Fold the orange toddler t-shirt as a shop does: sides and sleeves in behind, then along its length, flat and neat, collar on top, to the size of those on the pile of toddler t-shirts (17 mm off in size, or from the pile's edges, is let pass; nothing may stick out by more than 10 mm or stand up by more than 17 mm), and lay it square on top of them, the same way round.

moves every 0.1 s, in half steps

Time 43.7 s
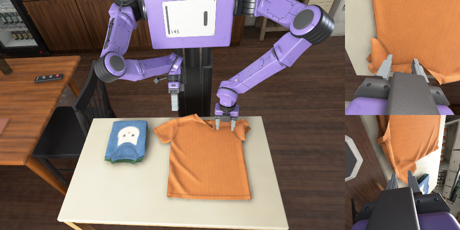C550 R484708426496576435495435424030e433627411 L540718403501600495402502519055e591598401

L496516500510472503500
L496520498
L498526499
L498530499502496501500
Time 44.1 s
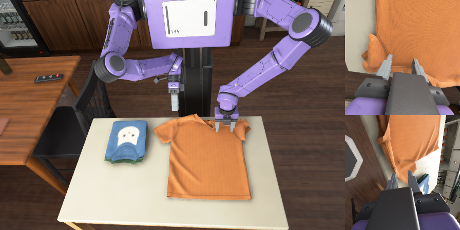C550 R484708427496576435495435424030e433627411 L539721403500600500400500507055e591600401

L500532500
L500524500
hold
L500506500
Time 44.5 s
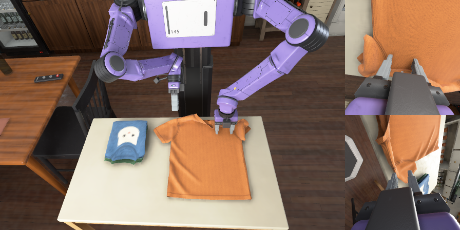C550 R484708426496576435495435424030e433627411 L539725403500600500400500506055e590603400

hold
hold
hold
L499500506
L500500513
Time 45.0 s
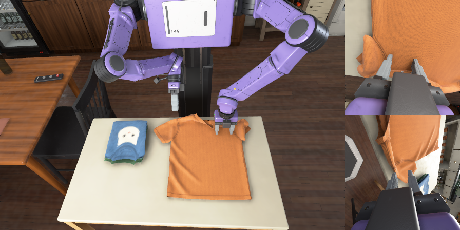C550 R484708426496576435495435424030e433627411 L539725403500600500400500506055e590603400

L500500522
L500500527
L501502534
L501502538
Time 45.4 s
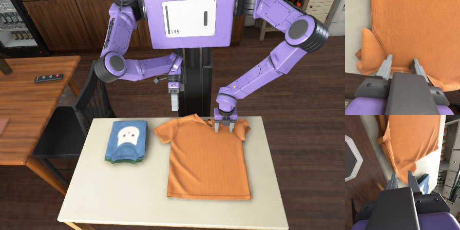C550 R484708426496576435495435424030e433627411 L539725406500600500400500506055e590604400

L500502540
L500500540
L500500540e508512502
L500500542
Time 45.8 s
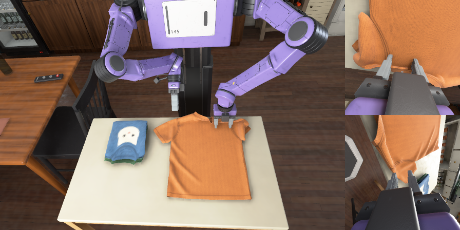C550 R484708426496576435495435424030e433627411 L539726413500600500400500506055e590605400

L500500540
L501500543
L502500541
L502500541
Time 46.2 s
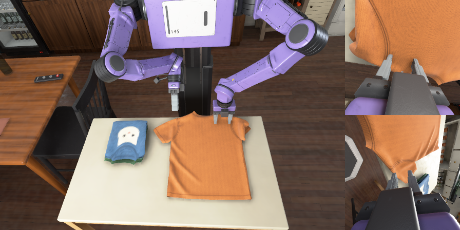C550 R484708426496576435495435424030e433627411 L539726419500600500400500506055e591607401

L502500541
L502500541
L502498541
L501498538
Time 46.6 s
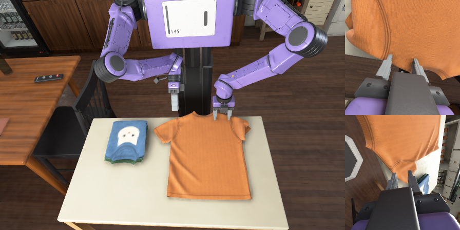C550 R484708427496576435495435424030e433627411 L540726425500600500400500506055e591609401

L500498531
L501500525
L501500516
hold
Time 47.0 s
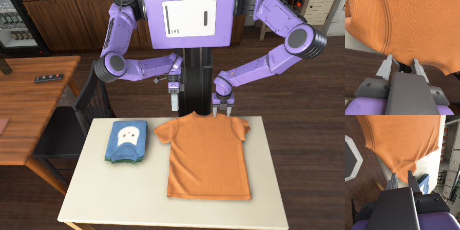C550 R484708427496576435495435424030e433627411 L540726429500600500400500506055e591611401

hold
hold
hold
L506486496500504500490
L512474493500508500490
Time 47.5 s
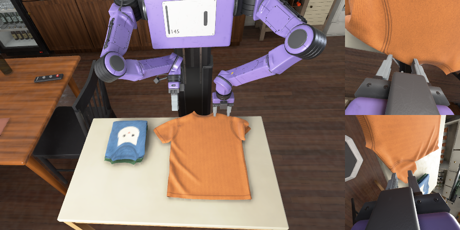C550 R484708426496576435495435424030e433627411 L540725430500600500400500506055e592610401

L523456485500514500490
L533446478500518500485
L545448471500524500500
L553458464500528500500
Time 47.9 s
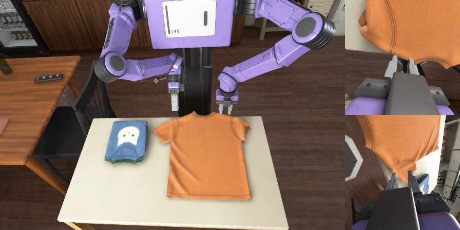C550 R484708426496576435495435424030e433627411 L544718427500600500401500515030e596601403

L565470458501532498500
L571478450501534498500
L577484446500536500500
L577488442500538500500
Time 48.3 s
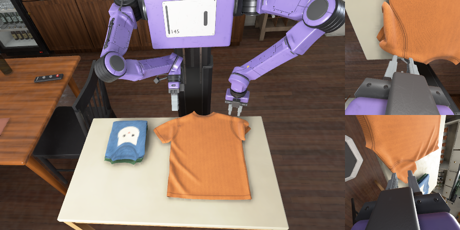C550 R484708426496576435495435424030e433627411 L555714420500600500405500532030e602591407

L574494438498538499500
L572498435498538499500
L562504432498536499500e487466505
L555510433500532500500e475476497
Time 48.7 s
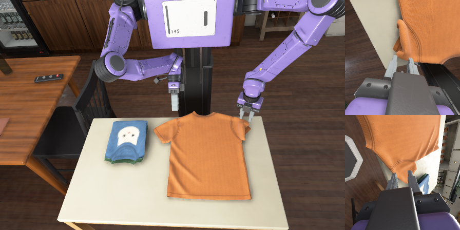C550 R484708427496576435495435424030e433627411 L566714410500600500413500550030e603583410

L542512441501528498500e471486490
L533512451501522498500e472492489
L520508468498516499500e482496491
L511504483498508499500e489498495
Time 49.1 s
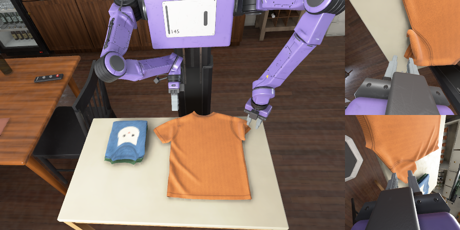C550 R484708426496576435495435424030e433627411 L571715402500600500421500561030e599581409

hold
hold
hold
L499506497
L499512497500502500500
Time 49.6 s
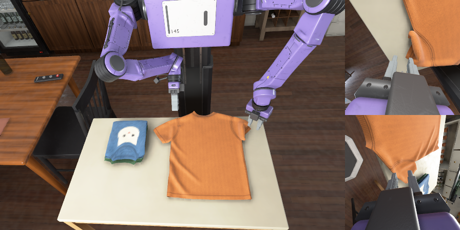C550 R484708427496576435495435424030e433627411 L572716401500600499422501562030e598581408

L497522496
L497526496
L495532496500502500500
L497536496
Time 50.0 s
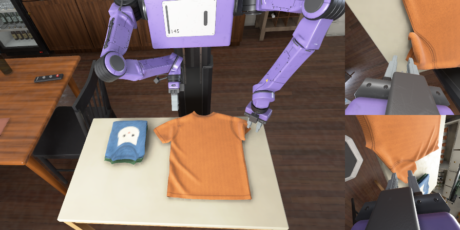C550 R484708427496576435495435424030e433627411 L572719401500600499422501563030e598585407

L496538498
L498536499
L497530501
L499524502
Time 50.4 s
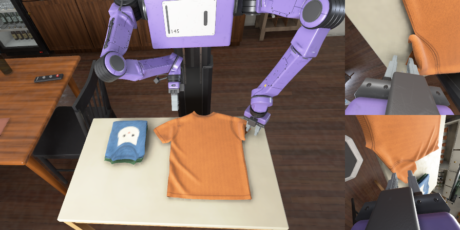C550 R484708426496576435495435424030e433627411 L571725401500600500422501563030e598591405

hold
hold
hold
hold
L503504499
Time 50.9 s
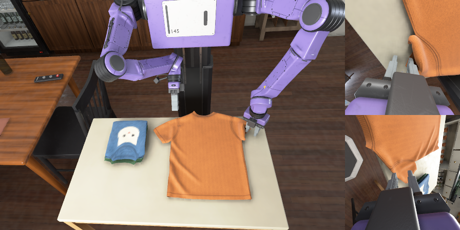C550 R484708427496576435495435424030e433627411 L571726401500600499422501563029e598592405

L508504497500498500500
L515502496500496500500
L523502493500494500500
L529502492500492500500
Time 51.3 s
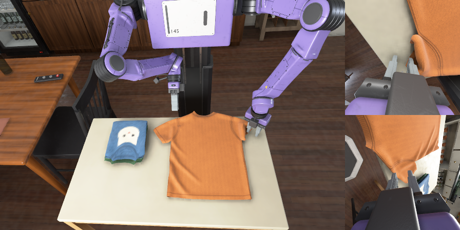C550 R484708427496576435495435424030e433627411 L573726400500600500421500562030e599592405

L531504491500492500500
L533502492500492500500
L532502493501492498500
L530502493501492498500
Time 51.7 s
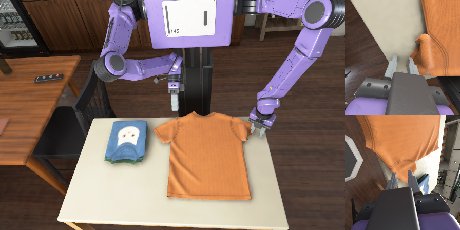C550 R484708427496576435495435424030e433627411 L577726399500600500419500558030e600591406

L530502493499492497500
L526502493
L521504494498494499500
L515504496500496500500
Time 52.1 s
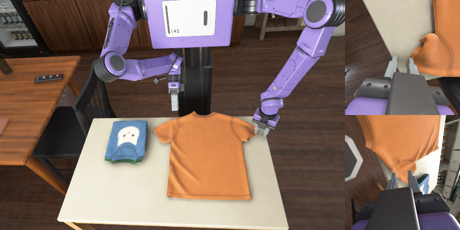C550 R484708427496576435495435424030e433627411 L581726398500600499417500556030e601591407

hold
hold
hold
hold
hold
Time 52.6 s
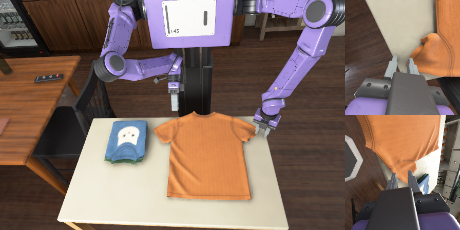C550 R484708427496576435495435424030e433627411 L581726398500600500416500555030e601590407

R495492487505504498500 L503488499
R490484471512508495500 L503474499499496497500
R483474452517514488500e439428497 L501464498501492498500
R479466439521520484500e420414505 L500462500500490500500
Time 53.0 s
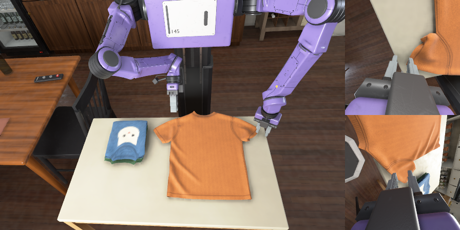C550 R483706422496580440489440421030e429622410 L582723398500600500415500553030e601588407

R475460428523526480500 L497466501500488500500
R474456421522532477500 L496474503500486500500
R477454420523536476500 L496482505500484500500
R477454420521538475500 L496488505500484500500
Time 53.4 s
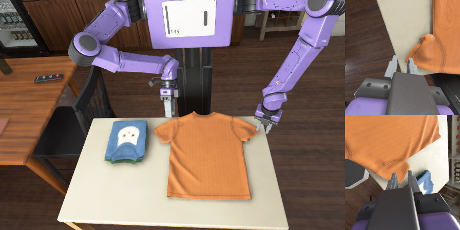C550 R479700411496587451470452418030e415609413 L581719398500600500412500547030e601583409

R477454420521540475500 L494490504500484500500
R476456422520542477500e432460543 L491490505500484500500
R477458424520544477500 L490492506500484500500
R476460426519546478500 L489494508500484500500
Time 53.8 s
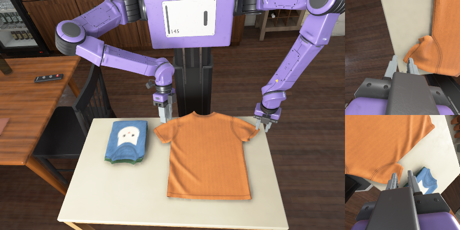C550 R475693399497592462447466422030e405601419 L580718399500600500408500539030e602582410

R478462427517546479500 L489496508500484500500
R478464427516546481500 L490496506500484500500
R479466425513548482500 L490496506500486500500
R479466425512548484500e491488509 L490498506500486500500
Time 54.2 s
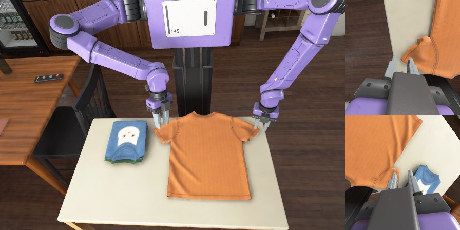C550 R471688387498595470426479436030e400597423 L578717400500600500405500531030e603582410

R479468425510548485500 L492498507500488500500
R480470428509548486500 L492500507500488500500
R480472428507548490500 L493500505500488500500
R481472429507548490500 L493500505500488500500
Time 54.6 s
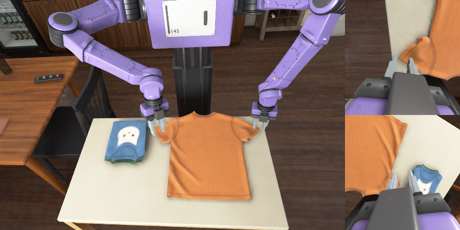C550 R468683376498597475411487456030e400595423 L577717401500600500403500525030e604583411

R482470427506548492500e513492491 L496500505500488500500
R481472429507548490500 L496500505500490500500
R481472429509548491500 L496500505500490500500
R481474429509548491500 L494500504500490500500
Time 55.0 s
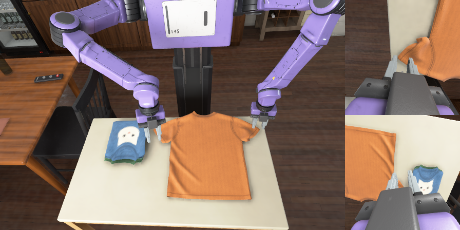C550 R465679365497598480402493480030e403594421 L576717402500600500402500519030e605583411

R481474429508548493500 L494500504500490500500
R483476430508548493500 L496500505500490500500
R485476430508548493500e533502478 L496500505500490500500
R486478433509550491500 L496500505500490500500
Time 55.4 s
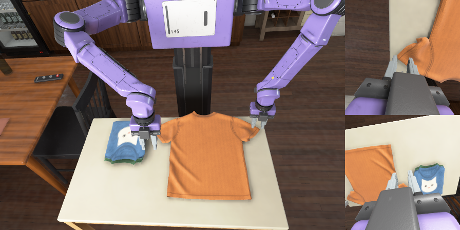C550 R463675355496599486400497505030e408593418 L576717402500600500401500514030e605584411

R486478433511550492500 L493500505500492500500
R486480433511550492500 L494500504500492500500
R486480433510550494500 L496500505500492500500
R487482436510550494500 L496500503500492500500
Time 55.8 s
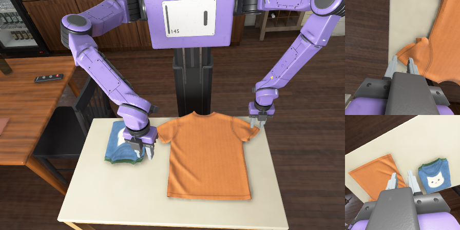C550 R461672344497600492405500531030e414594415 L575717403500600500400500510030e606585411

R488484438510548494500 L496500505
R490486444510546494500 L496498503500494500500
R491488451509538495500e553522479 L496498503
R494490462508530497500e546524482 L497500501500496500500
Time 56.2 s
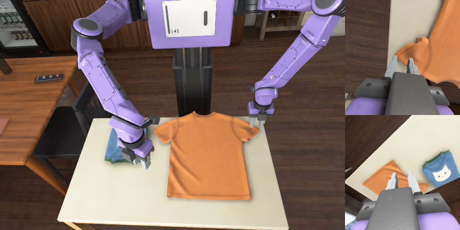C550 R459670336499600499415500552030e423596411 L574717403500600500400500507030e606585411

R496494476505520498500 L499500502
hold
hold
hold
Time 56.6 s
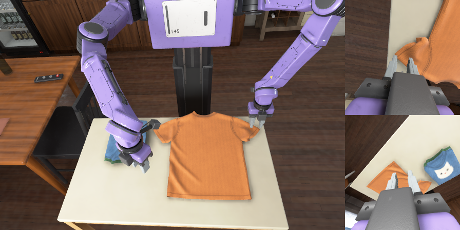C550 R459670334500600501419500558030e427598409 L574717404500600500400500506030e607585411

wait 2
L498500499
R503500499 B500500502
R505500498 L496500498 B500500503
R508500497500498500500 B500500505
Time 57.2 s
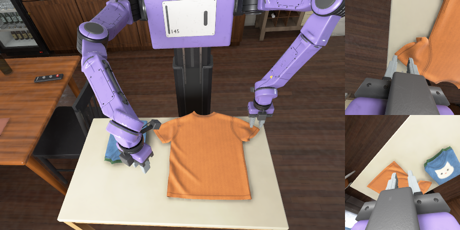C550 R459670333500600500418500558030e427598409 L574717404500600500400500506030e607585412

R510500498 L495500496500502500500 B500500507
R512500497 L495500496 B500500509
R512500497500498500500 L492500494 B500500511
R512500497 L488500492500504500500 B500500512
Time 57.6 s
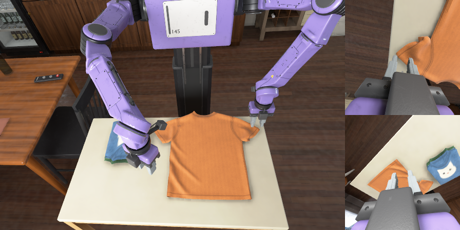C550 R465670332500600500417500555030e431599407 L576717405501600500400501504030e608585413

R511500496500496500500 L485500490 B500500513
R511500496 L484500488500506500500 B500500514
R511500496 L480500486500506500500 B500500516
R510500498 L479500483500508500500 B500500518
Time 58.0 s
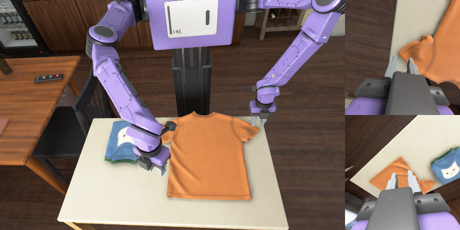C550 R473670330500600500414500550030e436599403 L577717406501600500400501503030e608585416

R512500499500498500500 L476498481500508500500 B500500519
R512500499 L474498481500508500500 B500500520
R510500498 L472498480500510500500 B500500521
R507500499 L468500478500510500500 B500500522
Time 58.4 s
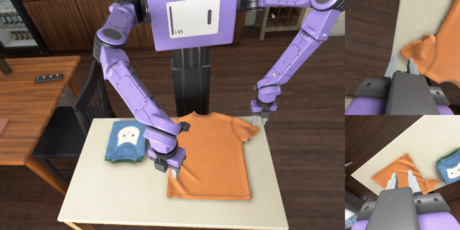C550 R484670328500600500410500545030e443600399 L578717406501600500400501501030e609585419

R507500499 L468500475500512500500 B500500523
R507500499500498500500 L467500473500512500500e478508485 B500500524
R507500499 L465500472499512502500e480508486 B500500524
R506500501 L463500471499512502500e478508485 B500500525
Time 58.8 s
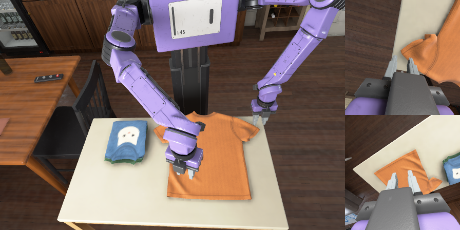C550 R496670326500600501407500538030e451600395 L579717407501600500400501501030e610586423

R506498501 L461500470500512500500e476508481 B500500525
L461500470500512500500e474508481 B500500526
L459500469500512500500e474508481 B500500526
R503500499 L459500469500514500500 B500500526
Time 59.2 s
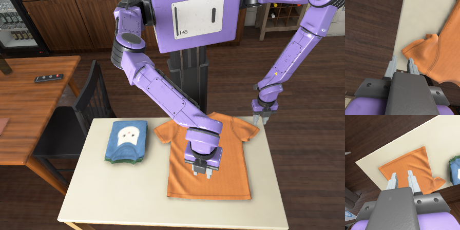C550 R509670326500600500405500531030e458600391 L579717408501600500400501500030e611587428

L458500468500514500500 B500500526
R502500501 L458498468500514500500 B500500526
L458498466500514500500 B500500526
L458498466499514502500 B500500525
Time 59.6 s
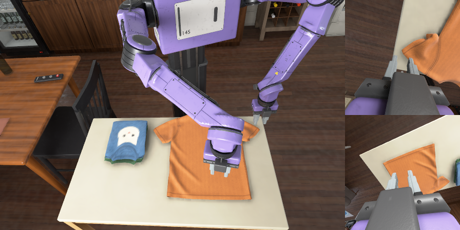C550 R522670326500600500403500523030e466600388 L579717408501600500400501500030e611588432

L458500466499514502500 B500500525
R498500499 L459500469500514500500 B500500524
R496500498 L460500467500514500500 B500500524
R496500500 L459500469500512500500e481514484 B500500523
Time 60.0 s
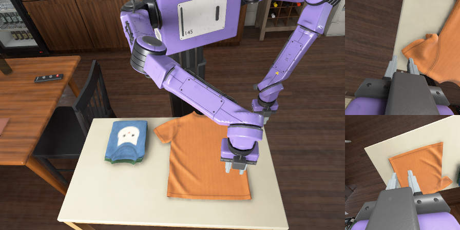C550 R533670328500600500401500517030e474600385 L579717408500600500400500500030e611590436

R494500499 L461500470500512500500 B500500522
R494500499 L461500470500512500500 B500500521
R492500498 L463498471500512500500 B500500520
R492500498498502499500 L464500474500512500500 B500500518
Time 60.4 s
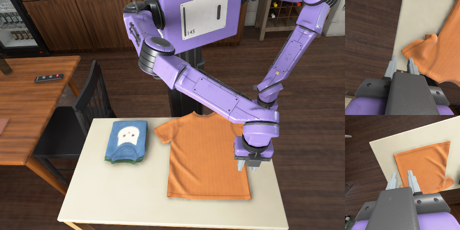C550 R542670329500600500401500511030e480600383 L579717407500600500400500501030e612592440

R492500498 L467498473498512499500 B500500517
R489498499 L468500475500510500500 B500500516
R491498500500502500500 L469500476499510502500 B500500515
R490498497 L472500480499508502500 B500500513
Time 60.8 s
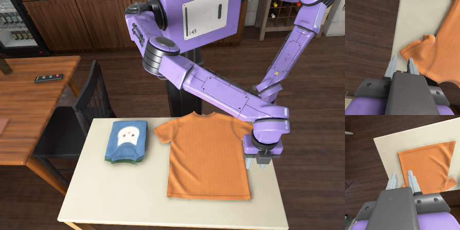C550 R548670331500600500400500507030e483599381 L578717406500600500400500502030e611594442

R492500498 L476500481500508500500 B500500511
R490500497500502500500 L477498482500508500500e492508494 B500500510
R488500497 L479500483500508500500e494510495 B500500508
R488500497500502500500 L482500487 B500500507
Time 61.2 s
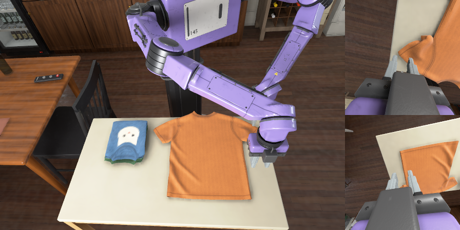C550 R552670332500600500400500505030e485599380 L577717405500600500400500503030e610595444

R487498496500502500500 L484500488500504500500 B500500505
R487500498500502500500 L486500491500504500500
R487500498500502500500 L488500492
R487500498500502500500 L492500494498504499500
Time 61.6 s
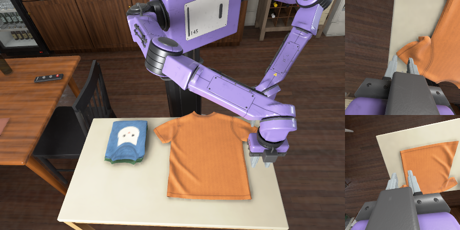C550 R551670332500600500400500505030e484598379 L575717404500600500400500504030e610596444

R488500497 L494500495
R490500497500502500500 L495500496
hold
hold
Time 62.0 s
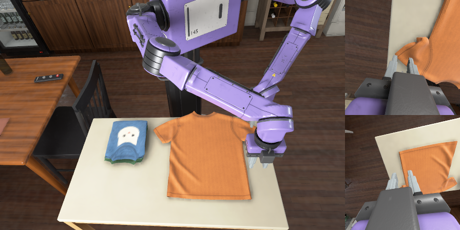C550 R550670331500600500400500506030e483598379 L574717404500600499400501506030e609596443

hold
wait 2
R500504500 L500498500
R500510500e500512500 Le503502504
R500520500e500520500 Le505504504
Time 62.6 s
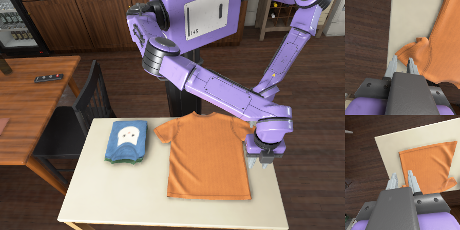C550 R550670331500600500400500506030e482598379 L574717403500600499400501506030e609596443

R500526500e500528500 Le505506507
R500532500e500534500 Le506508510
R500540500e500540500 Le507510512
R500546500e500546500 Le508512515
